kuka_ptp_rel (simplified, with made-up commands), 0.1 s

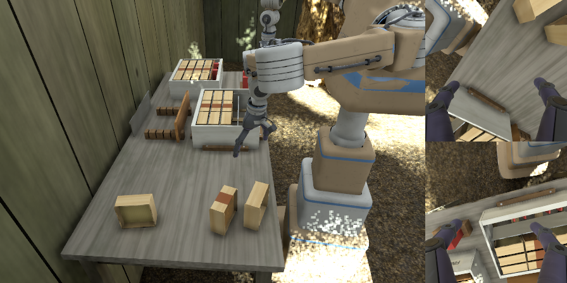R joints 107 48 -115 118 -74 4 78, 339 -314 236, 0 0 -100, 16 99 0, 111, tips 0 -64 146, 0 64 146. L joints 88 31 -106 112 -68 -11 38, 352 189 167, 7 -10 -99, 65 76 -3, 122, tips 0 70 146, 0 -69 146. Torso joints 631. Base. Camera 297 948 728, 20 -79 -58, -98 -22 -4

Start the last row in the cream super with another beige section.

R: GRIP(111.1)
L: PTP_REL {A1 0.04, A2 3.42, A3 -0.20, A4 1.55, A5 -0.79, A6 -0.09, A7 1.97}
L: GRIP(121.3)
